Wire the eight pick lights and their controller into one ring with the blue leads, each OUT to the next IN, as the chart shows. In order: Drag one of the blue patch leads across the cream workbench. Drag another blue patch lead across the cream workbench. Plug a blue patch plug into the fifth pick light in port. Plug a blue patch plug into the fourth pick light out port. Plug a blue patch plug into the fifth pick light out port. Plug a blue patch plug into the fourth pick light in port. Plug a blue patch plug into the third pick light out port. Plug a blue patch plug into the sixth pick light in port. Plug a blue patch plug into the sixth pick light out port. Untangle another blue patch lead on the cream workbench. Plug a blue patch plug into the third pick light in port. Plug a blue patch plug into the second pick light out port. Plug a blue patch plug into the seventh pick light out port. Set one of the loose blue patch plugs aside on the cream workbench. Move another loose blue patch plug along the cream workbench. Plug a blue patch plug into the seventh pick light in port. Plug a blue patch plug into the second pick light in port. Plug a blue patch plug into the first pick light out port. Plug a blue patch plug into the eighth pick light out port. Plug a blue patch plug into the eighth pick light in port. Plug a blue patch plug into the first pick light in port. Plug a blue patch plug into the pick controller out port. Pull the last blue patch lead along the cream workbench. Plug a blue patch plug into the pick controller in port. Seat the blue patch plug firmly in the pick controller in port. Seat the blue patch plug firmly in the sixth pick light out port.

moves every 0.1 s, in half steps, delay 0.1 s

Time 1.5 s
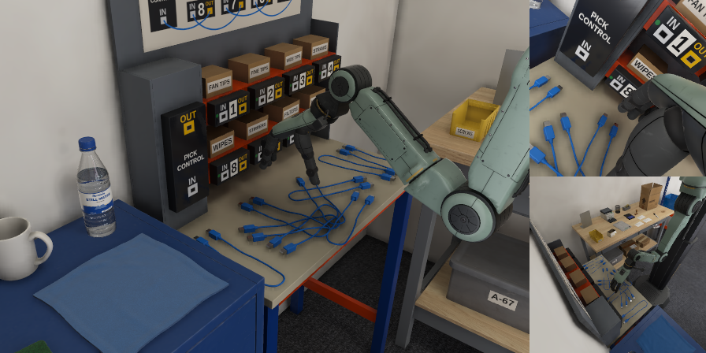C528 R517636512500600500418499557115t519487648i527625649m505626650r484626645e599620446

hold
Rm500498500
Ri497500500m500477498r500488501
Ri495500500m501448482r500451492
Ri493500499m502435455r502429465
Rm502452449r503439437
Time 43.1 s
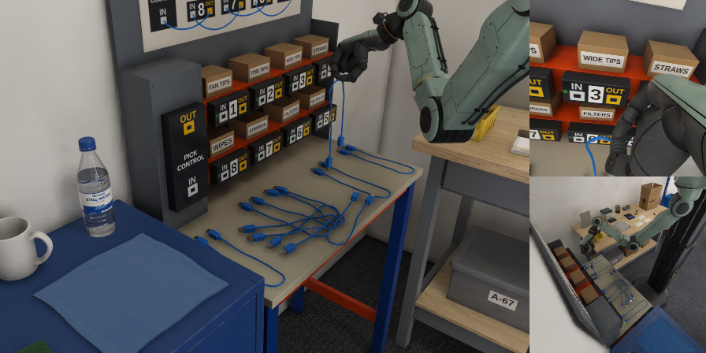C528 R554607588465591477444500583000t522547629i526562632m508554576r486552567e601600505

hold
hold
R485500488507498504500
R468502479514498510500
R459502475516498510500t502511494i502489493
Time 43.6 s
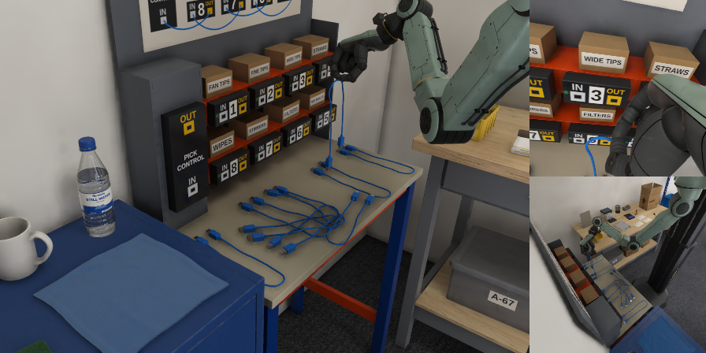C528 R552607587463591480444496583000t522547629i526562632m508554576r486552567e600603501

R456502472517498513500
R456504472519498513500t501510495i502490494
R458504472517498513500t502511494i503489493
R458504472517498515500t502510494i502490493
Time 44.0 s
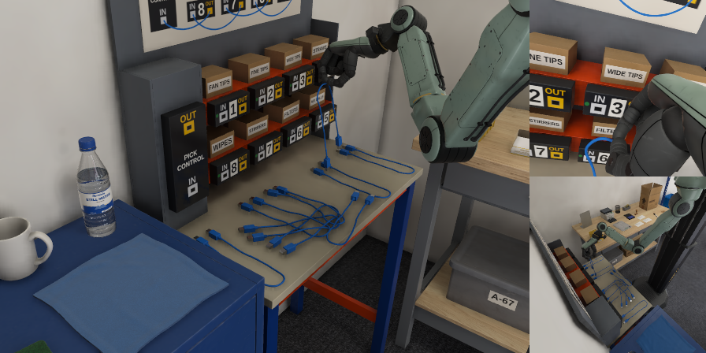C528 R542608581455589491444480580000t522547629i525562632m508554576r486552567e598609491

R458506472517498515500t502510495
R458512470515498512500
R462520471512496509500
R471526476
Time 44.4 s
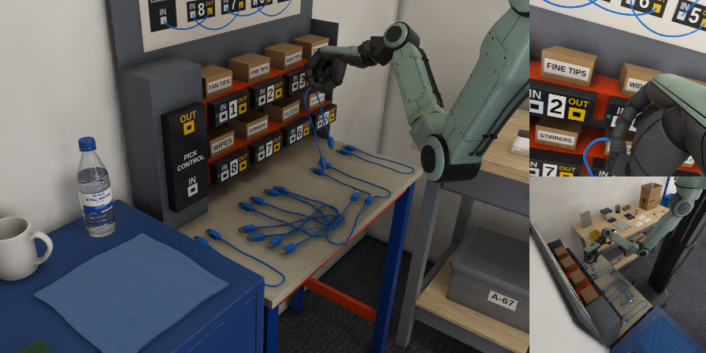C528 R532610576448585501445465576000t523547629i527562632m508554576r486552567e598614480

R480530480501496502500
R498538475498496499500
R520544464493498496500
R541548455489498493500
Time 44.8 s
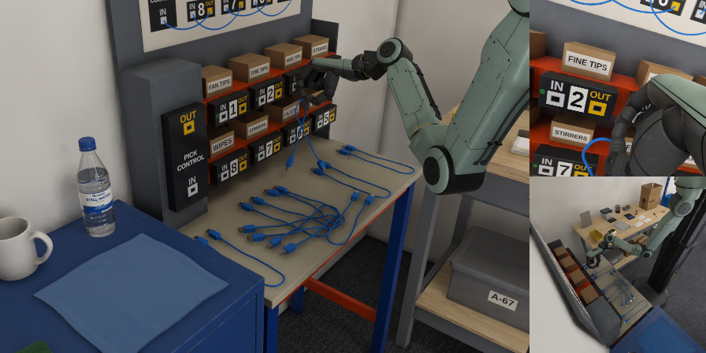C528 R530617570447585500443465574000t523547629i527562632m508554576r486552567e599616474

R554548450488498491500
R561548450488500491500t501510494i501489493
R561550450487500488500t501512493i501487492
R561554450487500488500t502514492i503486490
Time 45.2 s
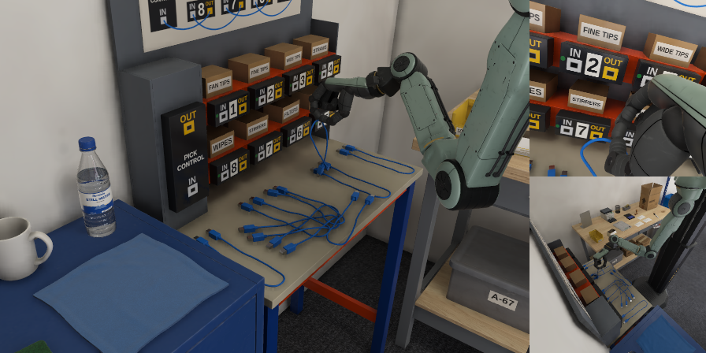C528 R542628559452588492441475577000t522547629i525562632m508554576r486552567e603619463

R558556451488500491500t503516490i504484488
R556560453488498491500t503518489i504482487
R553564454487498488500t504520488i505481486
R552566458487500488500
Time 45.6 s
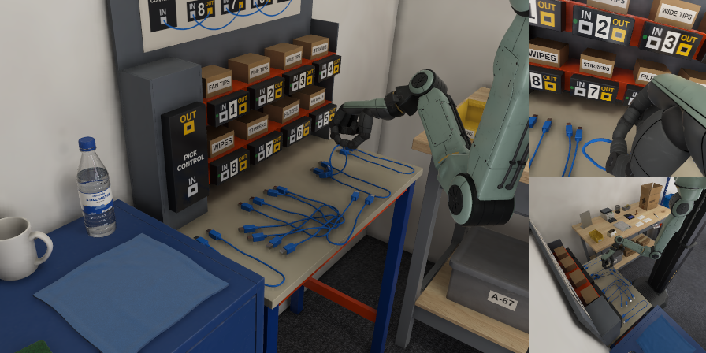C528 R554641547459590484439486578000t522547629i525562631m508554576r486552567e605621453

R549570461486500490500
R545574464488498491500
R540576465490498491500
R535576470496500493500
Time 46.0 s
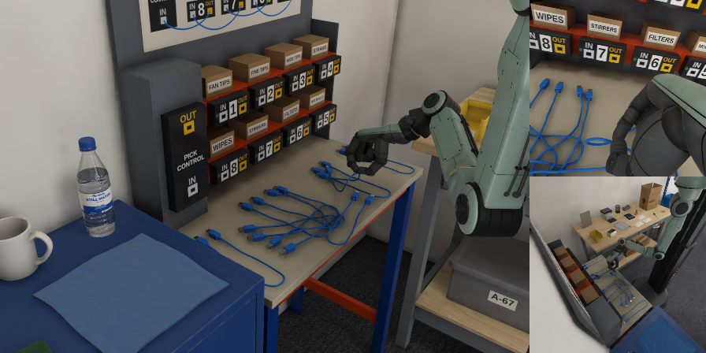C528 R565657538465590475438498579000t522548629i525562631m508554576r486552567e606621446

R529574475502500494500t503518489i504482487
R521562483504500493500t503515491i504485489
R511548489504500493500t503517490i504483488
R505526495503500495500t503519488i504481486
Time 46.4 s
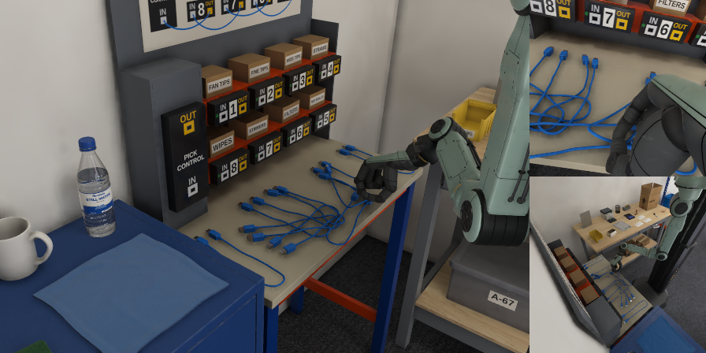C528 R571672533469592476438500579000t522547629i525562632m508554576r486552567e606621440

R502508499t503515491i504485489m500500499
Rt502511494i503489493r500501499
Rt502510495i502490494
R498496501i502490493
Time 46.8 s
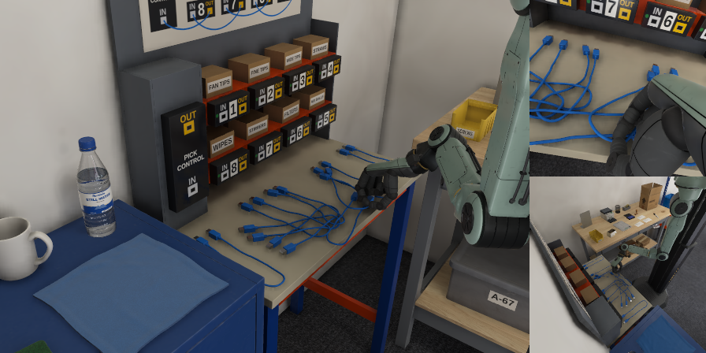C528 R572675533471593477438500579000t522547629i525562632m508554575r486552567e606621440

R494474507
R490446514499500502500m500500501r500499501
R484422521497500503500
R481408526497500503500t500512493i500488492
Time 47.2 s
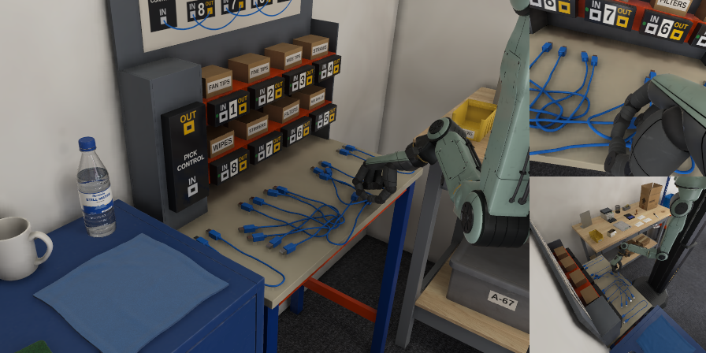C528 R570666535470592477438500579000t524547629i528562632m508554575r486552567e606621443

R479404534499500504500t500514492i500486491
R475406539502500507500t501515491i501485489
R471408546506500508500t503517489i504483487
R470412550508500508500t503519488i504481486
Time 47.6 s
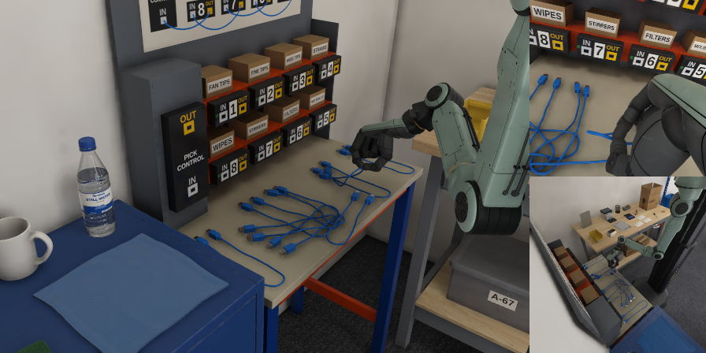C528 R565645543466592478439497579000t522548629i525562632m508554576r486551567e606621454

R468416551508502510500i504482487
R468418551508502510500t502514492i503485490m500500499r500501499
R468422551510500509500t502511494i502489493
R468426551510502509500t502510494
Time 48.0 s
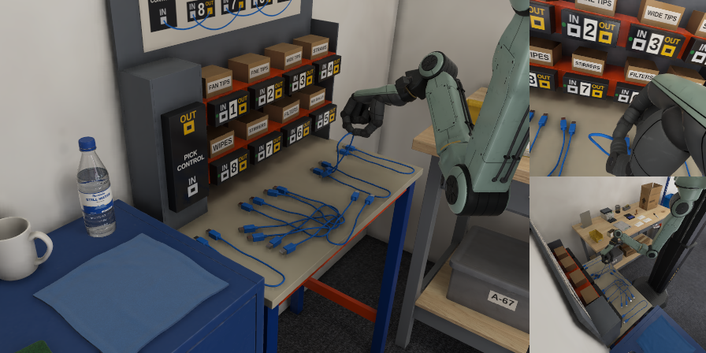C528 R557626555460590484440487579000t522548629i525562632m508554575r486552567e605618468

R467434547510502509500t501511494
R465440545510502509500t500510494i499490493m500500501r500500501
R466446543508502508500t500511493i499489492
R466448541509502506500r500499501
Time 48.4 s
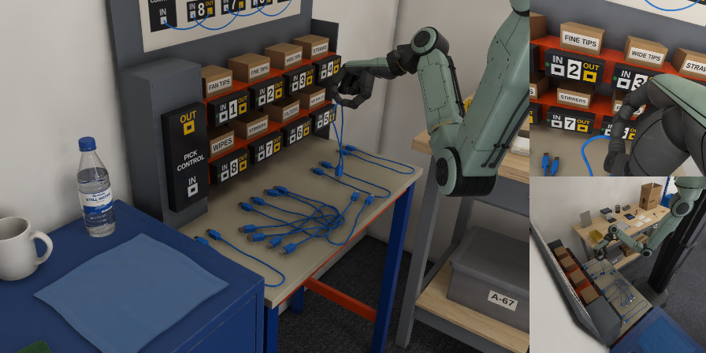C528 R550612566455589491442478578000t525547630i530562632m508554575r486552567e603615479

R468450541509502506500t498510494i497490493
R467452539509502506500
R464464526507500506500
R466478510507500506500
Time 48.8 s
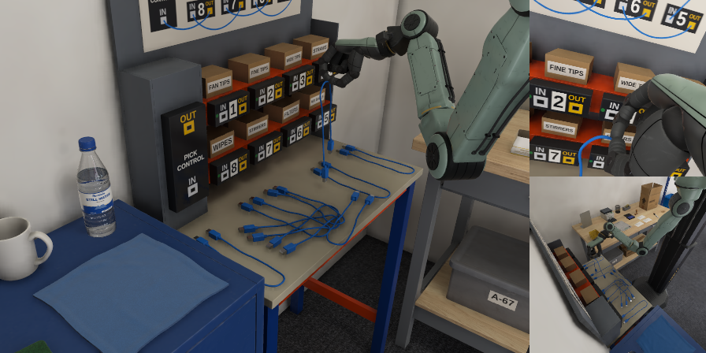C528 R542601575451587496443471577000t525547629i530561632m508554576r486552567e600611488

R469490498
R473498491
R474500489502502501500
R476500490
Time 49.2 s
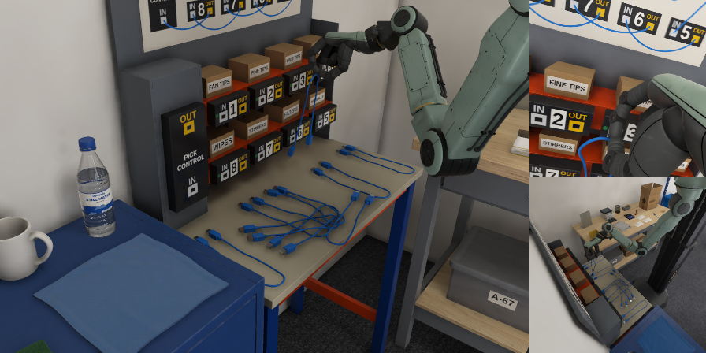C528 R535599574449586498444469577000t525547629i531561632m508554576r486552567e597611487

R476500490501500502500
R474502489501500502500
R476504490501500502500
R478506490503500503500
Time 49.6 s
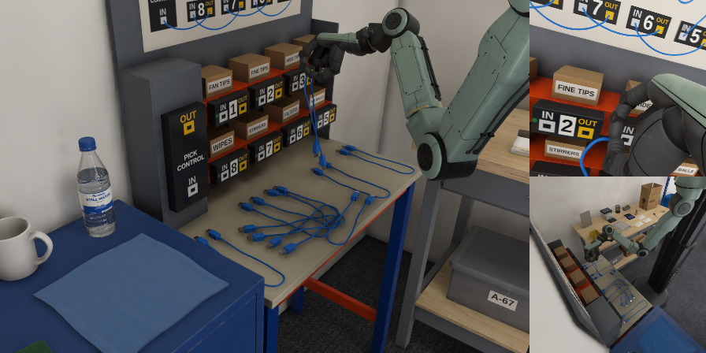C528 R530599572448586500445467577000t525547629i531561632m508554576r486552567e596612484

R484518492503500503500
R493530494503500503500
R506538491
R515542490
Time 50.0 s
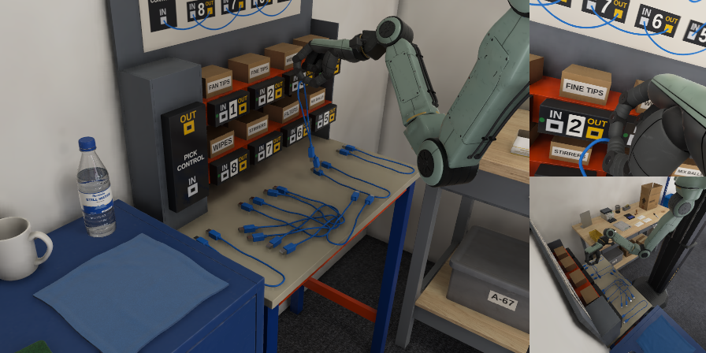C528 R527604571447585501445464576000t525547629i531561632m508554576r486552567e597614479

R521544485499500498500
R524546481495500497500
R521552483493500494500
R521558483491500494500
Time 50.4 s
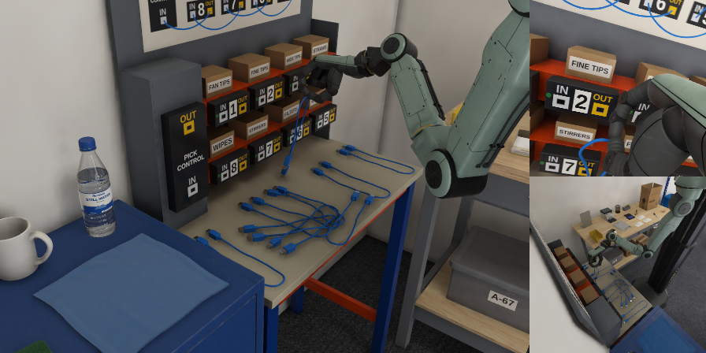C528 R532615567448586500445467577000t525547630i531561632m508554576r486552567e599617472

R526560478489498493500
R534560472488498491500
R544558466489498489500
R550556459488496491500t499512494
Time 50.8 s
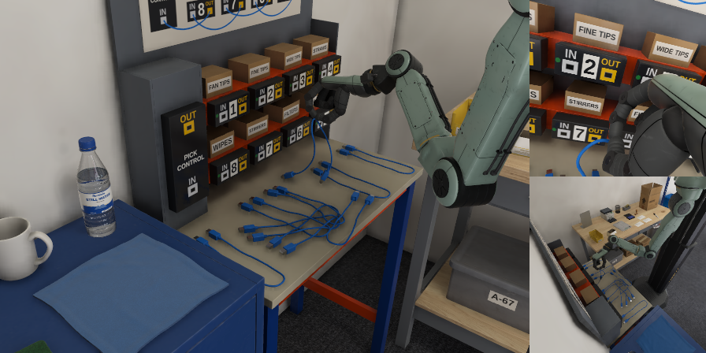C528 R539628561454588492442477578000t525547630i531561632m508554576r486552567e602619466

R553558456488496491500t498511494
R553560454488498491500t499513493i497489492
R553562456486498490500t499514492i497488491
R552564458487498488500t500516490i499485489
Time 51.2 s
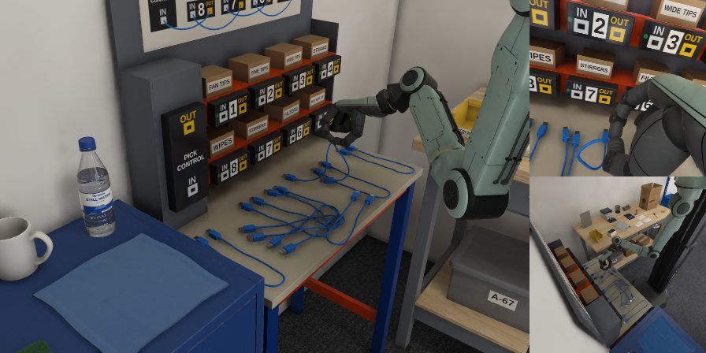C528 R551641551459590483440488579000t524547630i528562632m508554576r486552567e605620457

R550564459489498489500t502518489i502483487
R548566459490500491500t503520488i504481486
R545568462494500492500t503520487i504481485
R543568464t502517490i503484488m500500499
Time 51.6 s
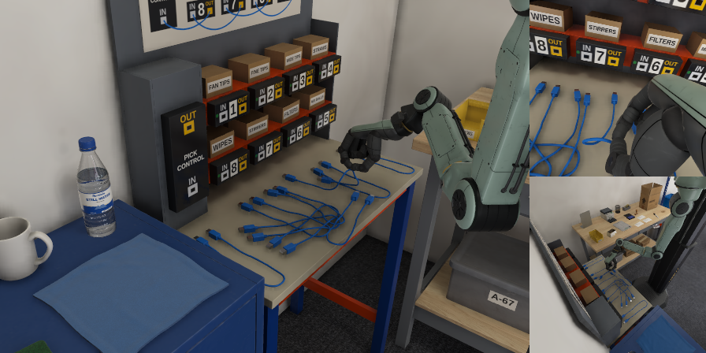C528 R562656541466591475439498579000t522547630i525562632m508554576r486552567e606621449

R538564467499500496500t502514491i503486490r500501499
R532560471502500494500t502511494i502489493
R524552479503500495500t502510494
R517540484503500495500t502511493
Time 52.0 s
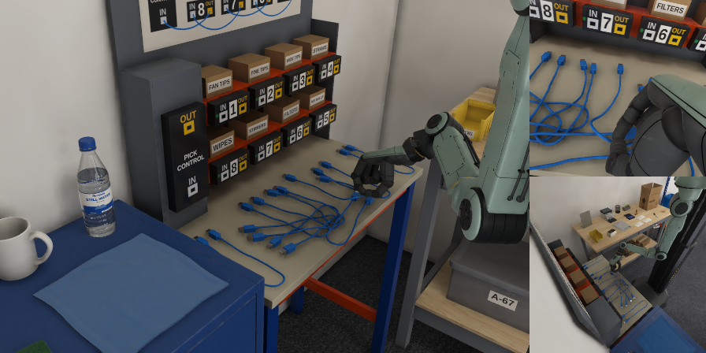C528 R570670534469592476439500579000t522547630i526562632m508554575r486552567e606621441

R508522492t501511494
Rt501510494i501490493m500500501
R500500500r500499501
hold
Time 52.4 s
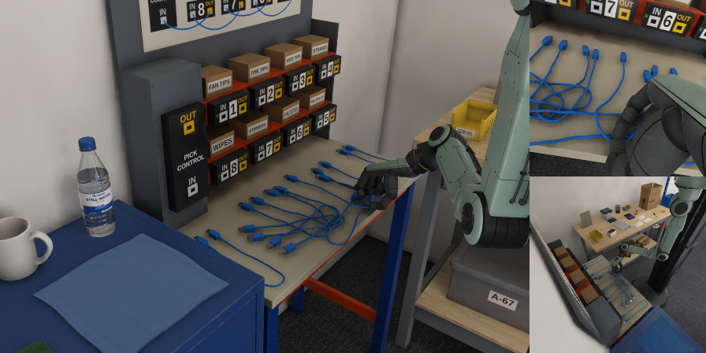C528 R572675533470593477439500579000t522547630i526562632m508554575r486553567e606621440

hold
hold
Rt501502498i501499497m500499503r500499503
Rt500487502i498516500m500498509r500499506
Rt499477502i496527501m500499508r501496509
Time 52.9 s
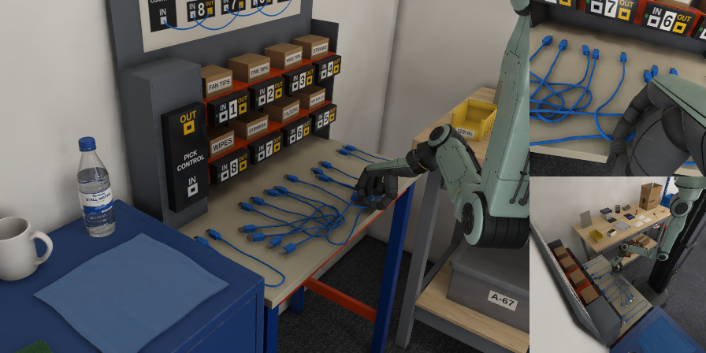C528 R572674533471593477439500579000t522546629i525565630m508553579r486551570e606621440

Rt499476503i496525502m499498509r500497508
Ri498516501m499500507r500499506
Rt500494499r500501504
Ri500502500
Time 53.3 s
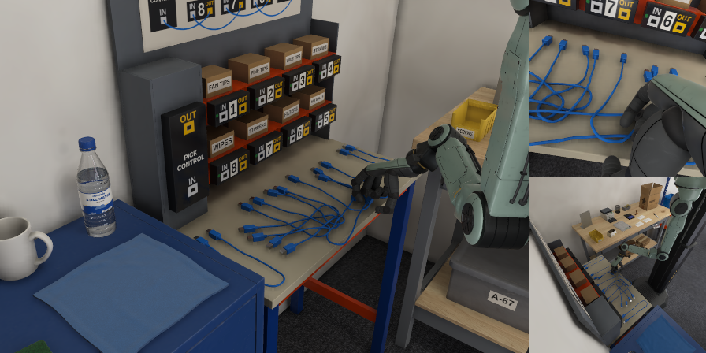C528 R572674533470593477439500579030t521522632i522591633m508552589r486548579e606621440

Rr500500501
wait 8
R500496500
R500490500
R500480500
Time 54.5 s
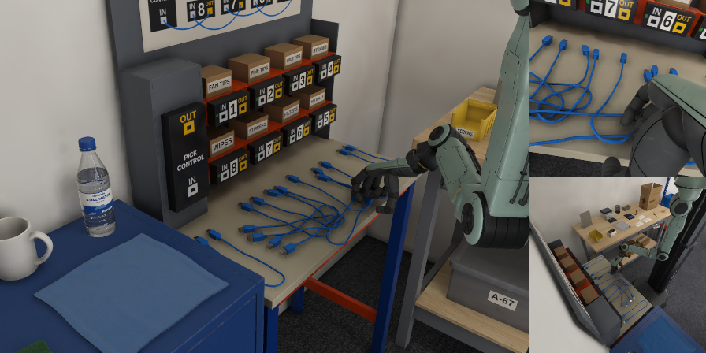C528 R572674533470593477439500579030t522522631i522591633m508552590r486548580e606621440

R500474500
R500466500
R500464500
R500478500
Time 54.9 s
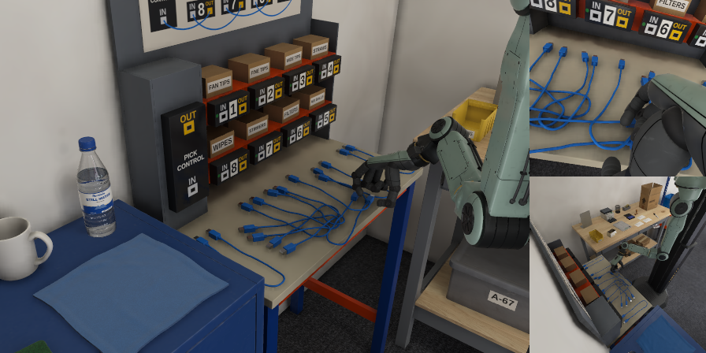C528 R572667533471593477439500579031t522522631i522591633m508552590r486548580e606621440

R500494500
hold
hold
R500498516500508500500t500501498i500498498
R500498533501518502500t501505498i501495498
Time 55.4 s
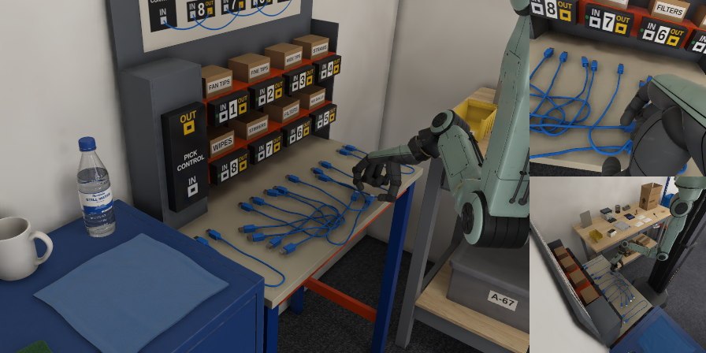C528 R572666533470593477439500579030t522522630i522591632m508552590r486548580e606621440

R498496547501528502500t501508498i501492498
R497496557499534502500t500511500i501490500
R496496561501536504500t500508500i500495500
R496496561501536504500t500501500i501495500
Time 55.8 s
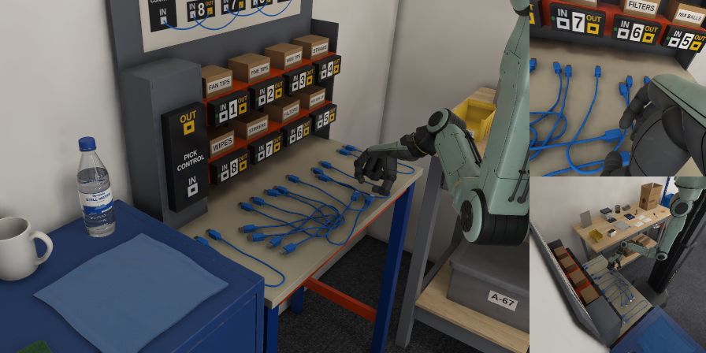C528 R571665545464592484458499591017t522531629i523582631m508552590r486548580e606621443

R496496561501536502500t500499500
R496494561501536502500t500499500
R496494561501536502500t500502500i500499500
R496496561501538502500t500501499i500498499m500500499
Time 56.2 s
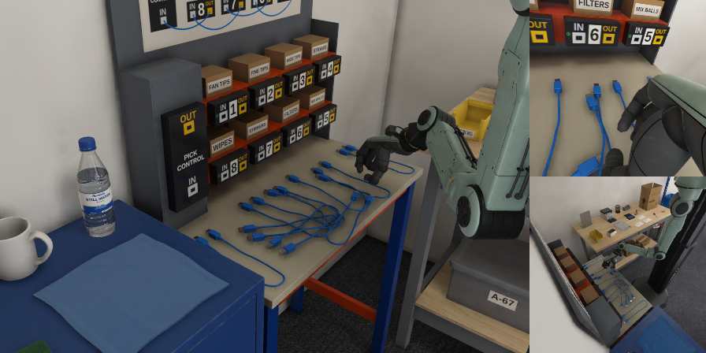C528 R570664559459591494484499599014t522532629i524579631m508552590r486548580e606621448

R496496561503538503500t501504498i501494498m500500497r500500497
R496496561503536503500t500501500i500499500m501500500r500500499
R496494561501536502500t500503500i500498500m501500500r500500499
R496494561501538502500t500500501i499503501m500500502r500500502
